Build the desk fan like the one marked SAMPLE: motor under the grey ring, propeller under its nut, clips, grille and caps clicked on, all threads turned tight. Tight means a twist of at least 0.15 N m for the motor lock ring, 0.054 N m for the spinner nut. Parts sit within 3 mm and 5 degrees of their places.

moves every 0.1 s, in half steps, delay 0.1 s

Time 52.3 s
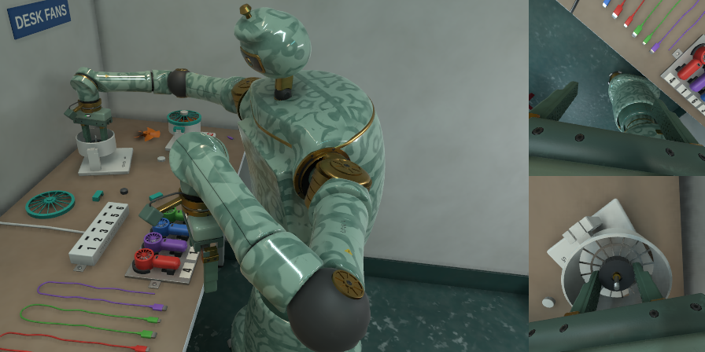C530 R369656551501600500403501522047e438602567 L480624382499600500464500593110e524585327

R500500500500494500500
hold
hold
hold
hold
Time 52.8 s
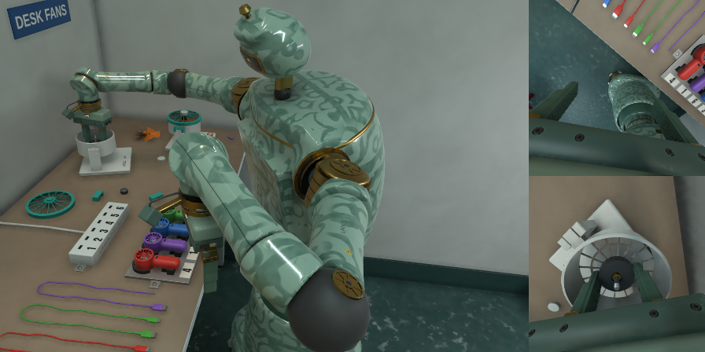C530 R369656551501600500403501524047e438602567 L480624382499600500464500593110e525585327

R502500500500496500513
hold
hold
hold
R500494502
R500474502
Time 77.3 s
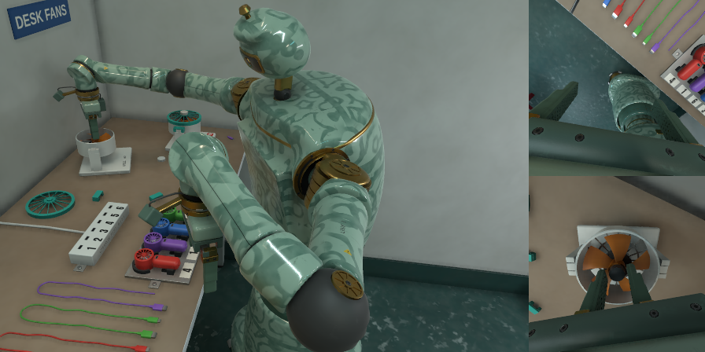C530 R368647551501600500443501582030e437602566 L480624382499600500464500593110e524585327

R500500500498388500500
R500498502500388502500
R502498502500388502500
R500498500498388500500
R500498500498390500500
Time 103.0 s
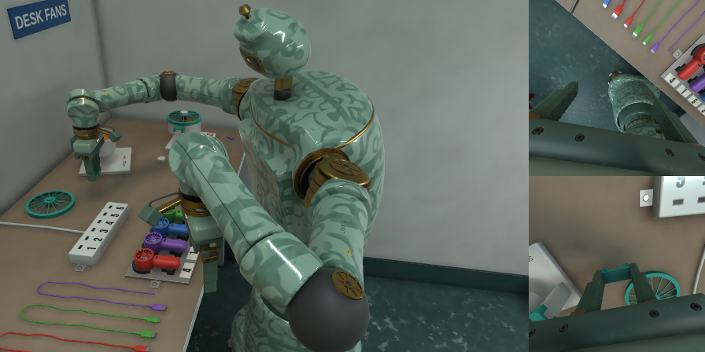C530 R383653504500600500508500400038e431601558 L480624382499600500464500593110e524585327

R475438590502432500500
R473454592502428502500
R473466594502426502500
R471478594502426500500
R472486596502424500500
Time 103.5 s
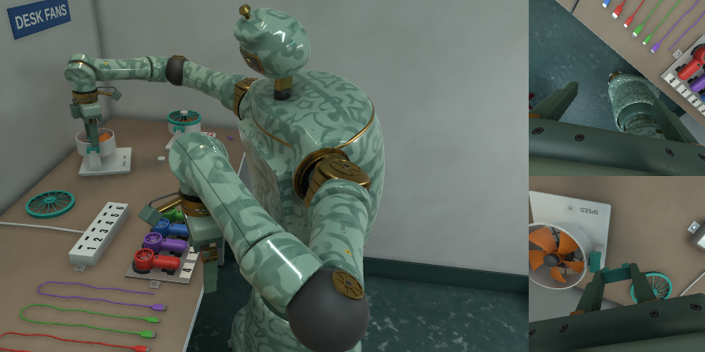C530 R376638530500600500569500428038e438590567 L480624382499600500464500593110e524585327

R471494594500426502500
R471498594500426502500
R473504594502426502500
R475510590502428502500
R477514579502436500500
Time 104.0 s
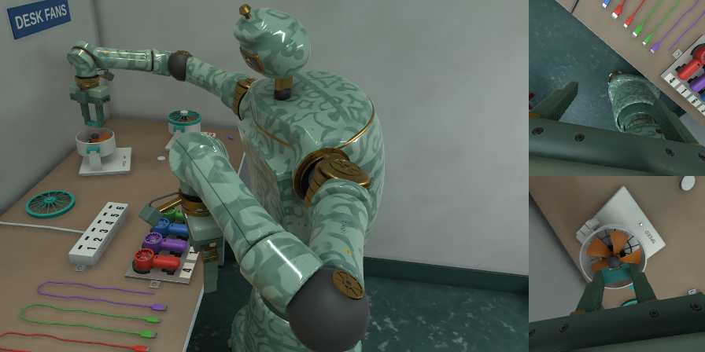C530 R369637555500600499599500487038e439588568 L480624382499600500464500593110e524585327

R479516567502446500500
R485520545502462502500
R491518530502476502500
R496512515500488500500
R499504504500496500500
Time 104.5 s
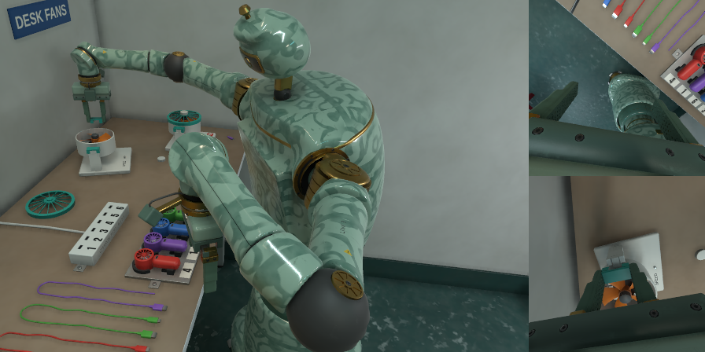C530 R364642569500600500597500524038e436589565 L480624382499600500464500593110e524585327

hold
hold
R502516498
R501534496500502498500
R501534496
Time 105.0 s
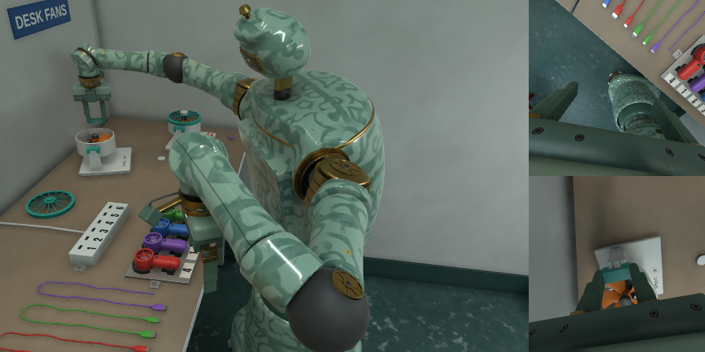C530 R364644568500600500597500524038e436591565 L480624382499600500464500593110e524585327

R501526496
R502520500
R500520500
hold
hold
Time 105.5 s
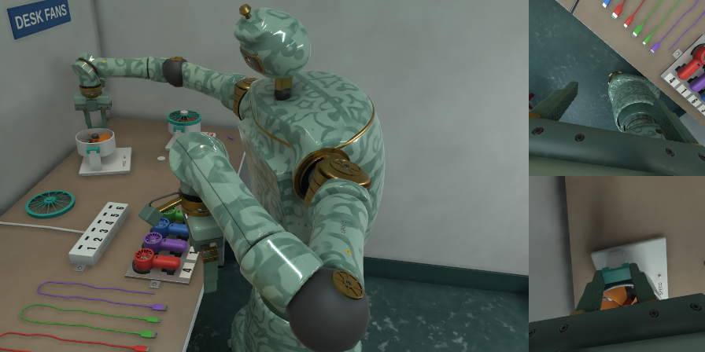C530 R364651568501600500597499524038e436593564 L480624382499600500464500593110e524585327

R502500500
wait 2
R502506500
R502514500
R502520500
R502526500
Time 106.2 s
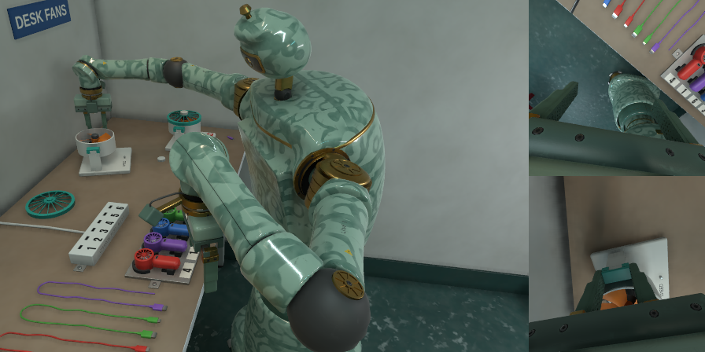C530 R364651568500600500597500524038e436593565 L480624382499600500464499593110e524585327

R502530500
R502530498
hold
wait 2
R502512500
R502498500
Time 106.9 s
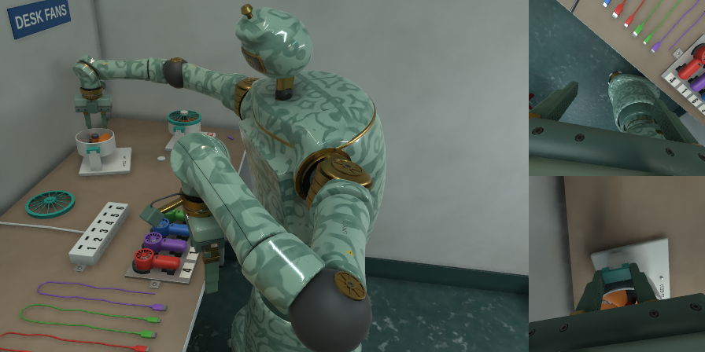C530 R364652568500600500597500524038e436593565 L480624382499600500464499593110e524585327

R502496500
R502494498
hold
hold
hold
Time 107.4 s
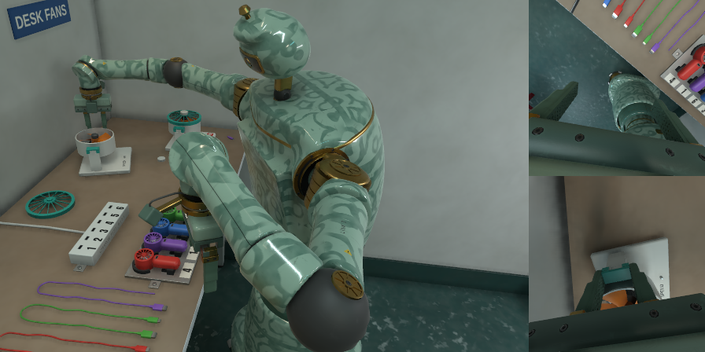C530 R364651568500600500597499524038e436593565 L480624382499600500464500593110e524585327

R502496500498500498514
hold
hold
R502500502500500500500
R502488502
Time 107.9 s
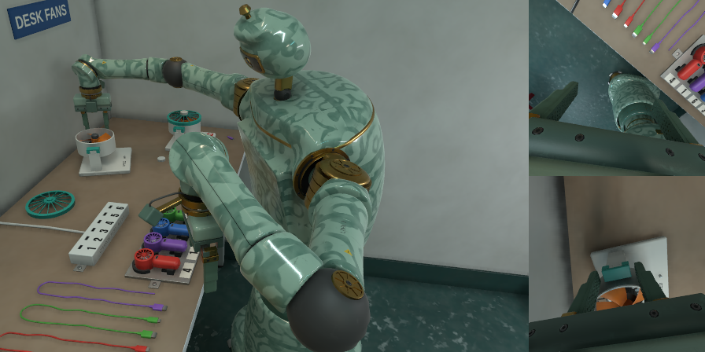C530 R364651568501600500597499524052e436593564 L480624382499600500464500593110e524585327

R502466502
R499450482
R496446450500500500497
R492456418500502500500
R493476398500504500497
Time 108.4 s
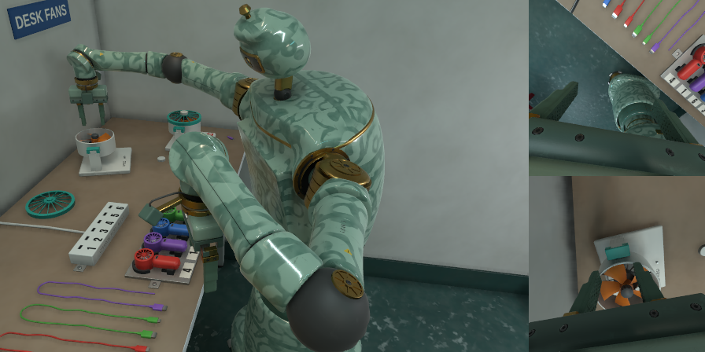C530 R363640559501600500597500523049e435588563 L480624382499600500464500593110e524585327

R490494382500502500494
R490506382500502500500
R490512380500502500496
R490514382500502500500
R490518382498504500496
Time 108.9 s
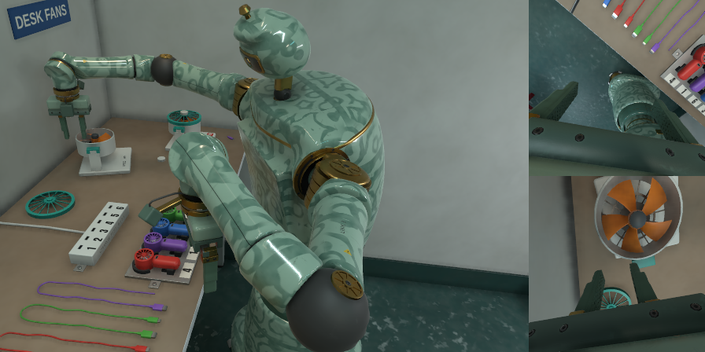C530 R360641527501600500598499521039e427589551 L480624382499600500464500593110e524585327

R490522382
R490526382498502502497
R490530384500502502500
R489534390500502500497
R491540400500502500500
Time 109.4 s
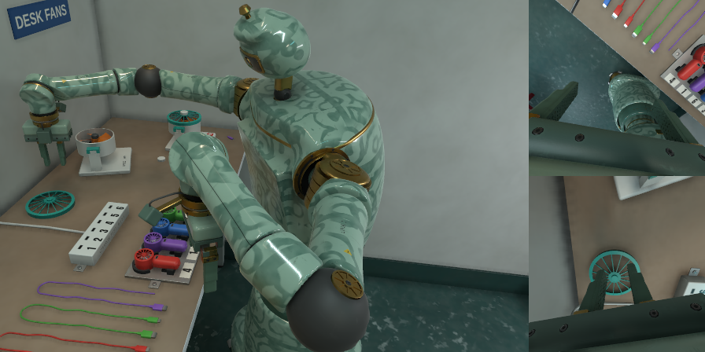C530 R357649496501600500598499518029e420593530 L480624382499600500464500593110e524585327

R493542422498502502500
R496538452
R499526480
R499512494
hold
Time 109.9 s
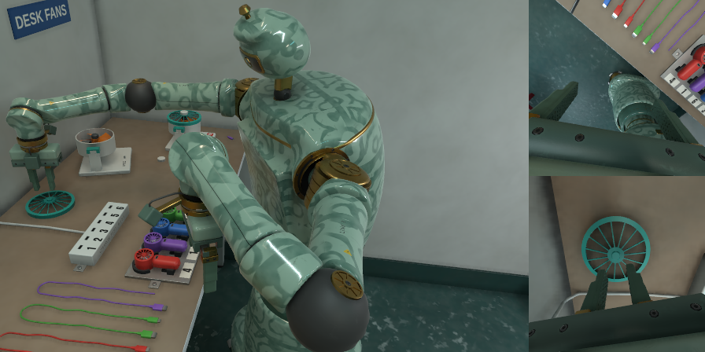C530 R356658484500600500599500517029e419597519 L480624382499600500464500593110e524585327

hold
hold
R501514508
R500530512
R498536514
R500534510
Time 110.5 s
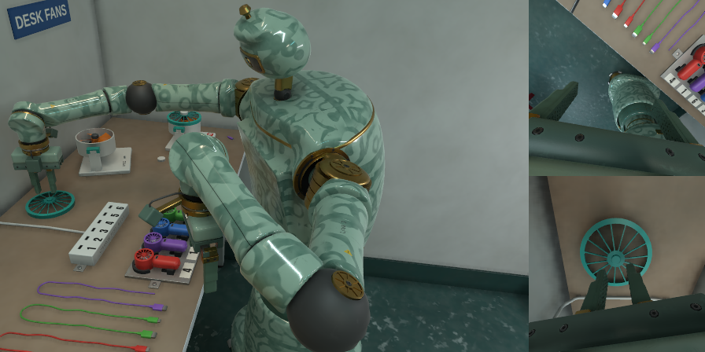C530 R356661485500600500598500517029e419599520 L480624382499600500464500593110e524585327

R501528506
R500524502
hold
hold
R502500500
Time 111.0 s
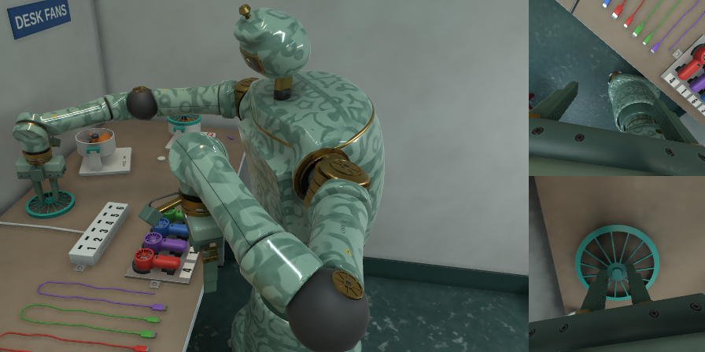C530 R356668487500600500598500517029e420603519 L480624382499600500464500593110e524585327

R502500502500500500478
hold
hold
hold
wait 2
R500476500
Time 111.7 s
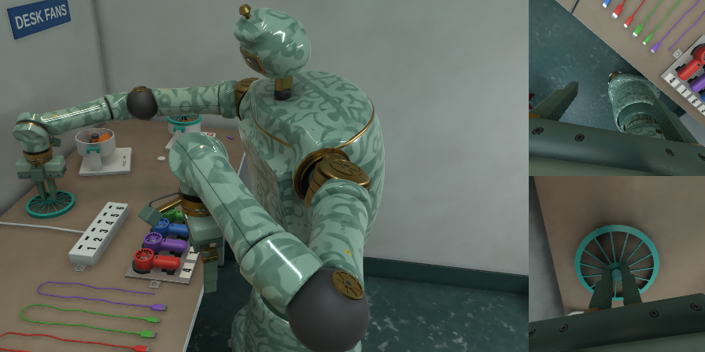C530 R356668487500600500598500517014e420603519 L480624382499600500464500593110e524585327

R501450504
R505422517500502500500
R510408537500504500500
R513404563500508500500
R518414580500510498500
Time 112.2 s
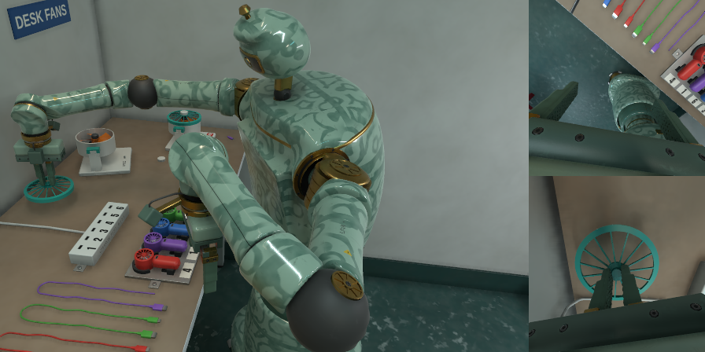C530 R357651492499600500599501515014e420592530 L480624382499600500464500593110e524585327

R520426596502512498500
R522438606502514498500
R523452612500514500500
R526460617500514500500
R526470619500514498500
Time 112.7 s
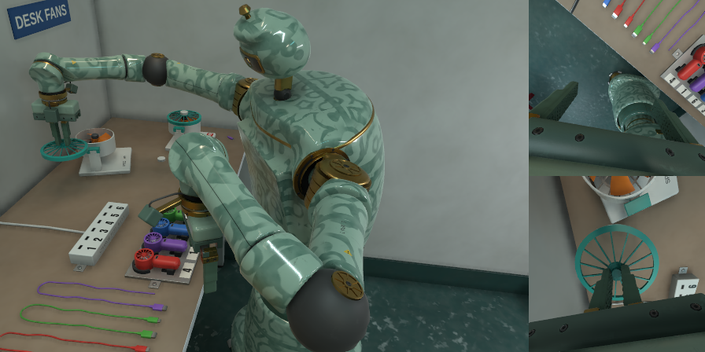C530 R361635515499600500600501505014e426585548 L480624382499600500464499593110e524585327

R525480620502514498500
R523496610502514500500
R521508602502514500500
R516520572500508500500
R509526539500504500500
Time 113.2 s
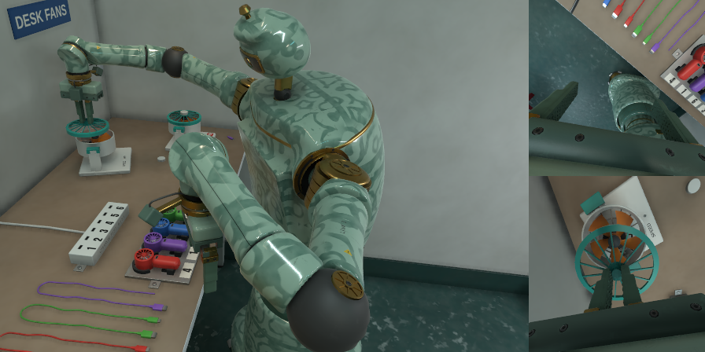C530 R368632547500600500600500491014e438585566 L480624382499600500464500593110e524585327

R502518514
R501506504
hold
hold
R500512498
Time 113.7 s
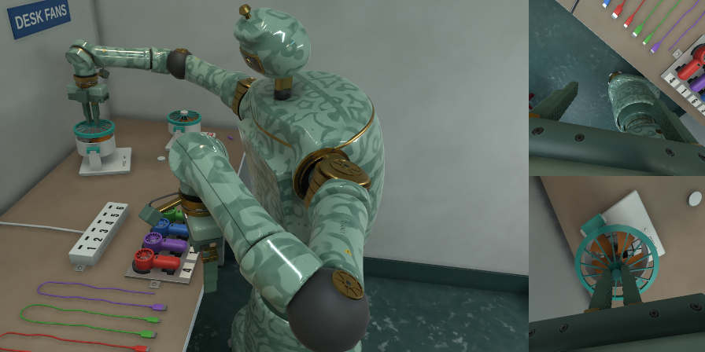C530 R369636551500600500600500490014e438586567 L480624382499600500464500593110e524585327

R498524498
R498524498
R500520500
R502518500
R500516500
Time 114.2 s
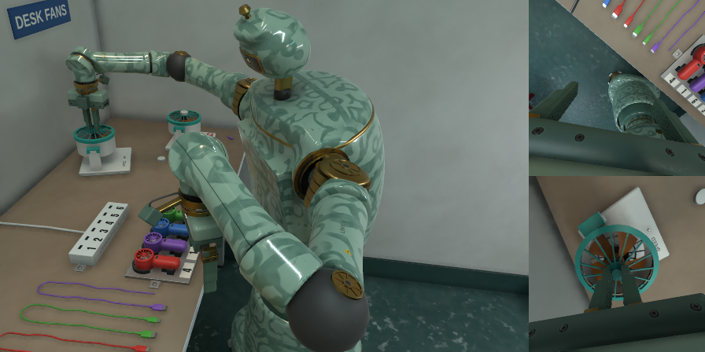C530 R368641550500600500600500490014e438588567 L480624382499600500464500593110e524585327

R500508500
hold
hold
R502508500
R502516500
R502524500500500498500
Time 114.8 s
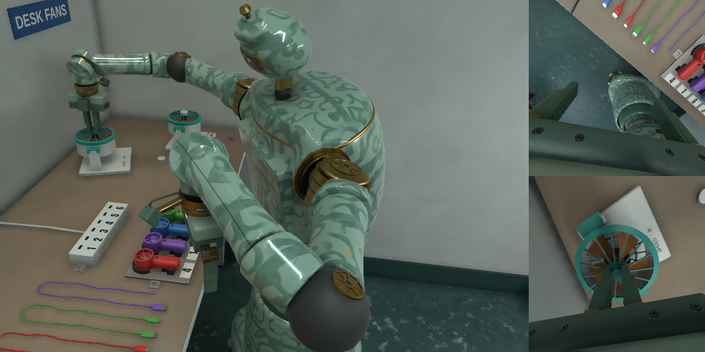C530 R368643550499600500600501490014e438589567 L480624382499600500464500593110e524585327

R500530500
R500534500
R500536500
hold
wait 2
R500516500
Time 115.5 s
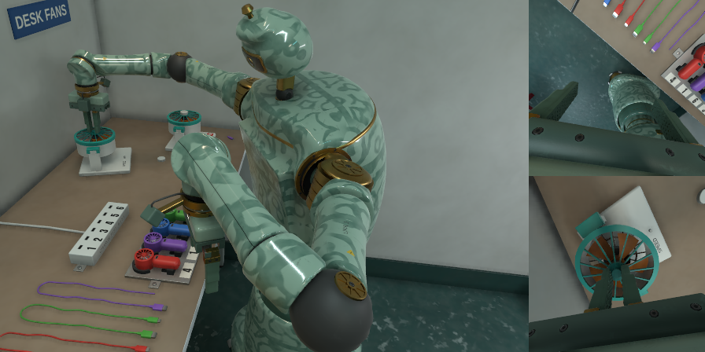C530 R368643550499600500600501490014e438590567 L480624382499600500464499593110e524585327

R500498500
R500494498
R502494498
hold
hold
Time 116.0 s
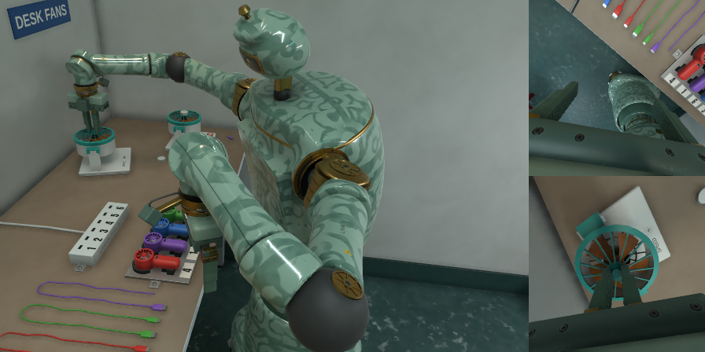C530 R368643550500600500600500491014e438589567 L480624382499600500464500593110e524585327

hold
R502498500
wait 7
R502498500500500500514
hold
hold
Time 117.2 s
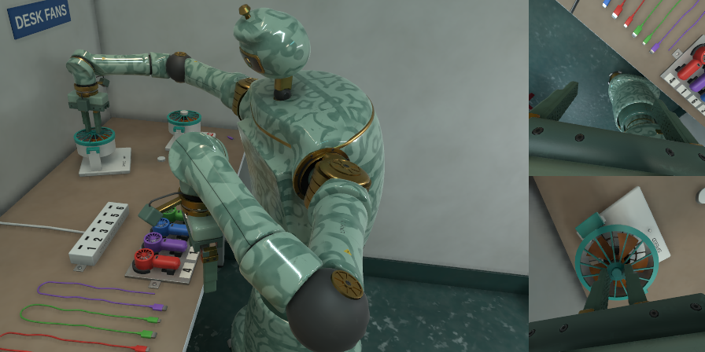C530 R368643550500600500600500491028e438589567 L480624382499600500464500593110e524585327

hold
R500496502
R502474502
R513456504
R546458510500500500503
R580474519500500500505
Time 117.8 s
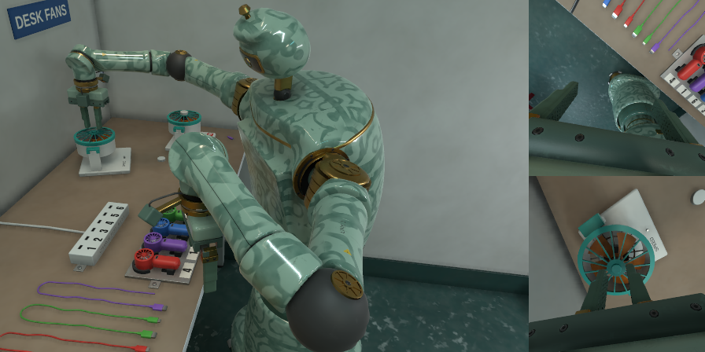C530 R370637551500600500600500491028e441587570 L480624382499600500464500593110e524585327

R601500523500500500500
R610522524
R609538522
R607548522500500498505
R603558521
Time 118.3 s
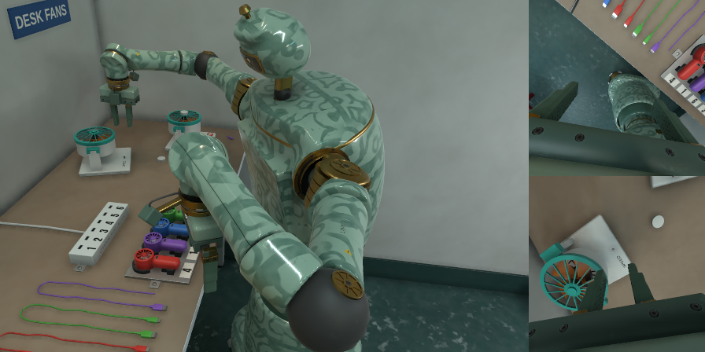C530 R397640556499600500600501491039e464593587 L480624382500600500464500593110e524585327

R592566519
R578574515e573522524
R559574510e555522515
R533560504498500500500
R515542504
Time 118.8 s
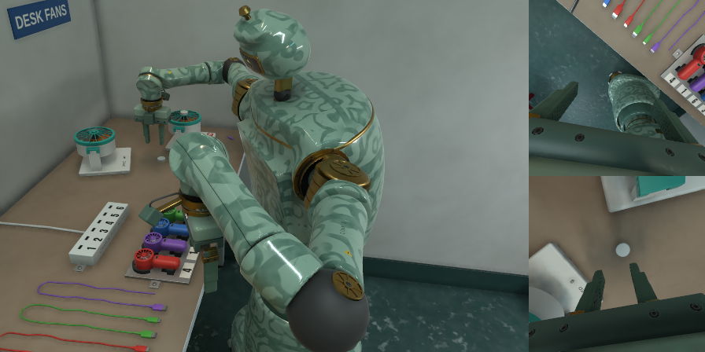C530 R417659560500600501600500491038e481598593 L480624382499600500464500593110e524585327

R506522501
hold
hold
hold
hold
R503514506
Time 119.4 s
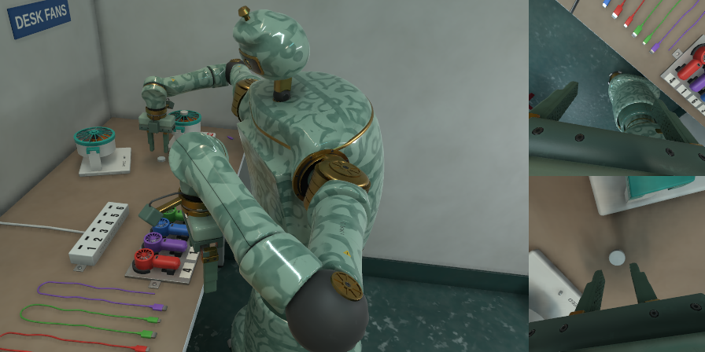C530 R418663560500600500600500491038e482598593 L480624382499600500464500593110e524585327

R504530510
R504534510
R503530508
R503526504
R502522502
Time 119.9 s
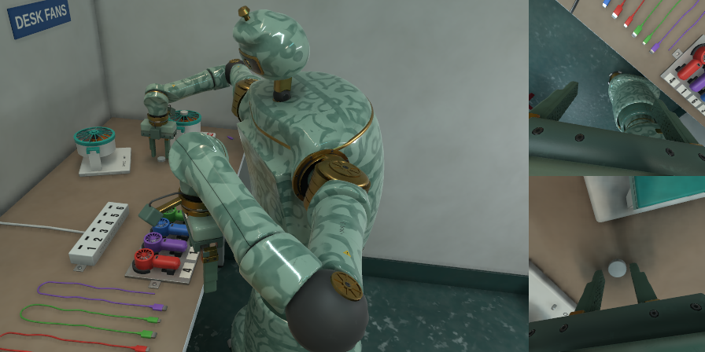C530 R419670562500600500600500491038e482598593 L480624382499600500464500593110e524585327

hold
hold
R500500500
R500500500500500500480
hold
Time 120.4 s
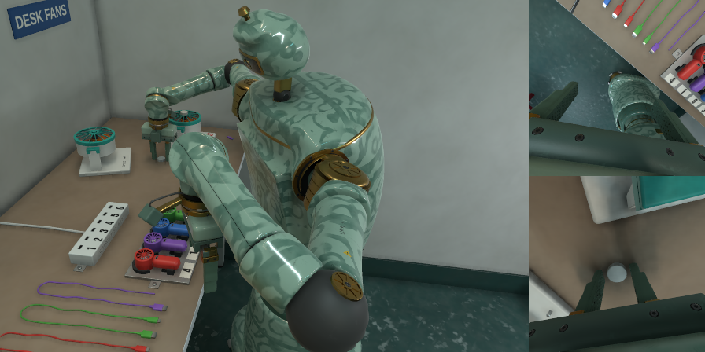C530 R419672563500600500600500491037e481598593 L480624382499600500464500593110e524585327

hold
hold
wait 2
R502478500
R500452500
R487426498500498500500e496500503
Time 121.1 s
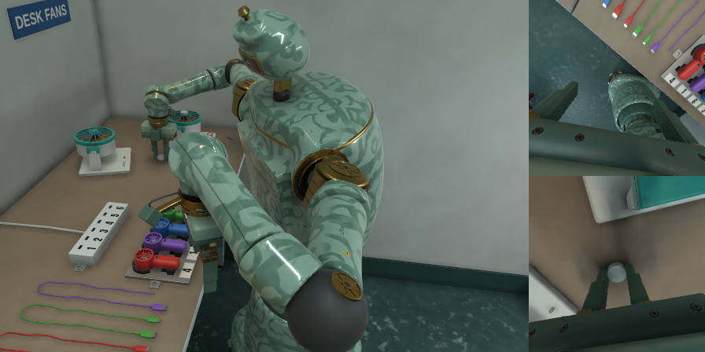C530 R419667563500600500600500491027e482598593 L480624382499600500464500593110e524585327

R473410495500494500500e479498495
R449408488500492500500
R428416482502490500500
R411430477502486498500
R400440474500484500500
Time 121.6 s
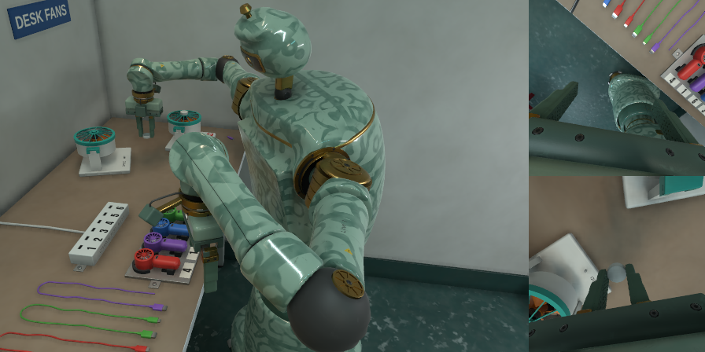C530 R406647560500600500600500498027e473596591 L480624382499600500464500593110e525584327

R394452474500484502500
R392462474500484502500
R394472475500484502500
R405480478502486502500
R424488483502488502500
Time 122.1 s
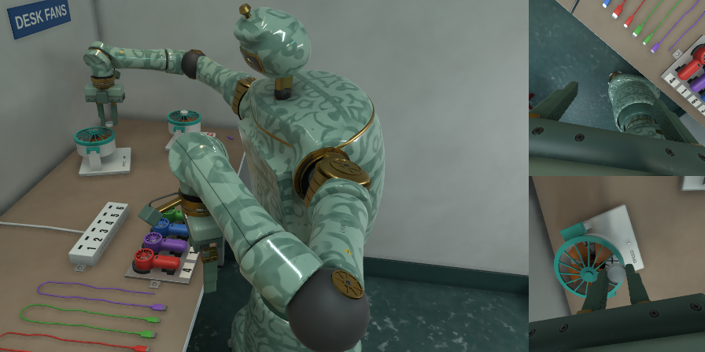C530 R378636553501600499599499512027e448589577 L480624382499600500464500593110e525584327

R445494487500492502500
R473498495500496502500
hold
hold
hold
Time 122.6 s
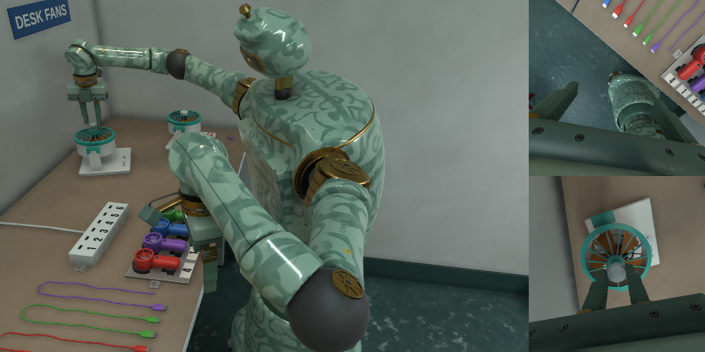C530 R369635550500600500599500517027e438587567 L480624382499600500464500593110e525584327

R498514502
R498526500
R498528500500500498500
R500522500
R502516500
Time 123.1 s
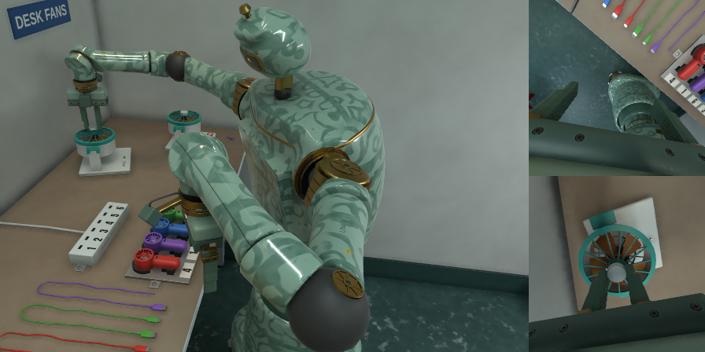C530 R368641550501600500599499517027e437589566 L480624382499600500464500593110e525585327

R502514500
R500508500
hold
hold
R502510502
R502514502
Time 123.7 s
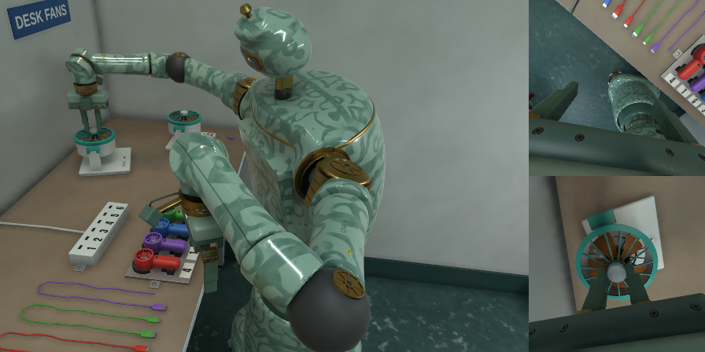C530 R368642550501600500599499517027e438589567 L480624382499600500464500593110e525584327

R500520502
R500526502
R500528502
R500530502
hold
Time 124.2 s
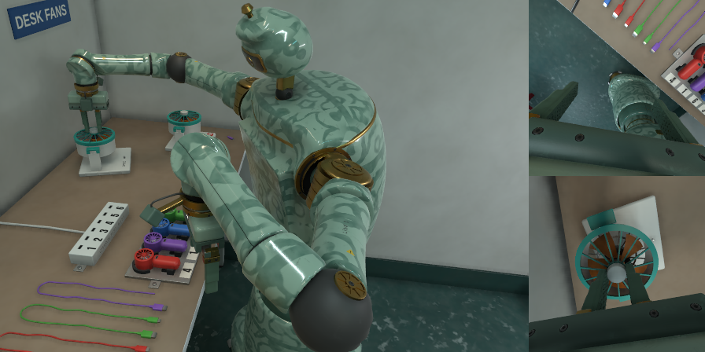C530 R368643550500600500599500517027e438590567 L480624382499600500464499593110e525585327

hold
hold
R500510502
R500498502
R500496502
hold
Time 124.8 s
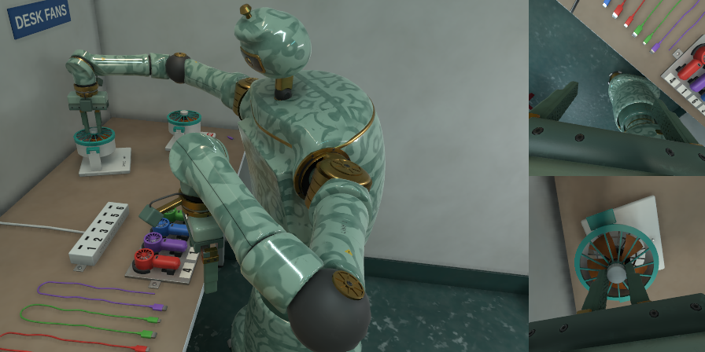C530 R368643550501600500599499517027e438590567 L480624382500600500464500593110e525585327

hold
hold
R502496500500500500513
hold
hold
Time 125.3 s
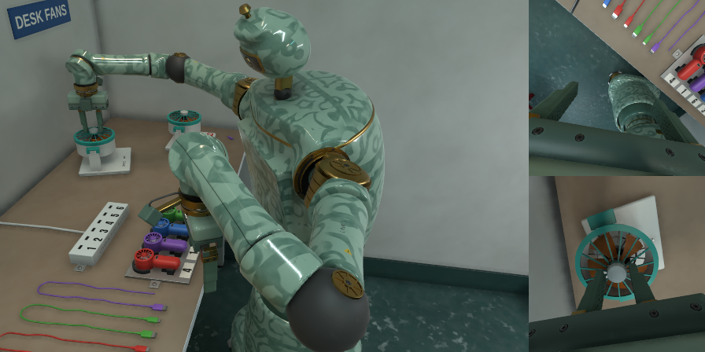C530 R368642550501600499599499517040e438590567 L480624382499600500464500593110e525584327

hold
R502496500
R506476499
R515456493498500500500
R545454478494500499500
R575466465489500498500
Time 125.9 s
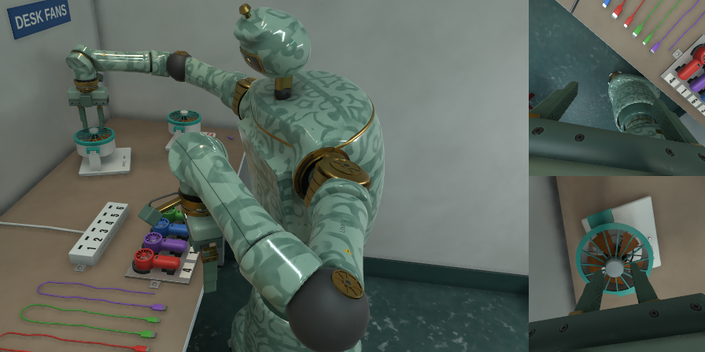C530 R371636549501600498599500517040e440587570 L480624382499600500464500593110e525584327

R575480465489500498500
R558490472491500497500
R532498484
hold
R502500500498500498500
